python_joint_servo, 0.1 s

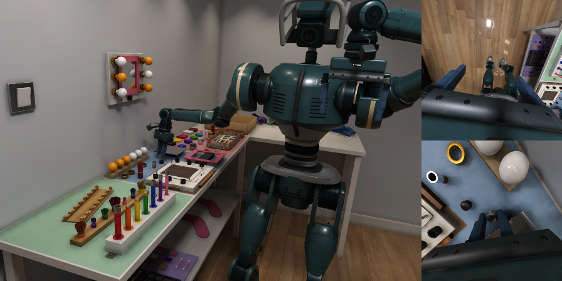R joints -48 31 82 63 61 -84 -64, -81 -714 30, 16 -5 -99, -32 -95 -1, 26. L joints 133 43 -102 107 -56 98 -117, 379 173 438, 0 0 -100, 0 -100 0, 110. Torso joints 458. Base. Camera 1166 226 556, -85 -45 -27, -48 88 5
right.servo_j([-0.841, 0.540, 1.435, 1.104, 1.057, -1.460, -1.124])
right.gripper.move(0.026)
left.servo_j([2.319, 0.755, -1.789, 1.863, -0.970, 1.712, -2.049])
left.gripper.move(0.110)
torso.move(0.458)
base.move(0.000, 0.000, 0.000)

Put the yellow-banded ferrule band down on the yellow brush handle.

right.servo_j([-0.842, 0.538, 1.435, 1.107, 1.057, -1.461, -1.125])
right.gripper.move(0.002)
